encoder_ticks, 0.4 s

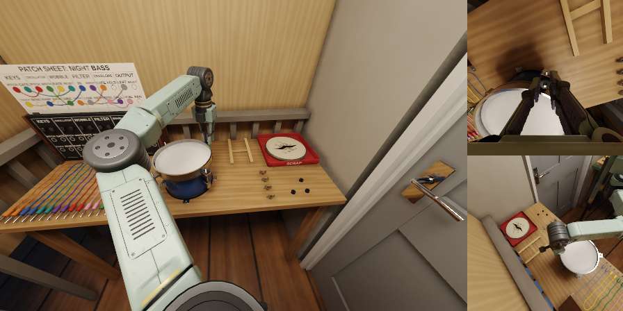R joints -28 108 85 68 75 102 -8, 829 -74 160, 0 0 -100, -55 -84 0, 16. Torso joints 612. Head -16 39. Camera 238 -24 533, 75 -21 -63, -28 -96 0
1724,3275,3009,2817,2907,3205,1955,16,612,1866,2491

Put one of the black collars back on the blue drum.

1722,3271,3011,2823,2909,3200,1952,27,612,1866,2491
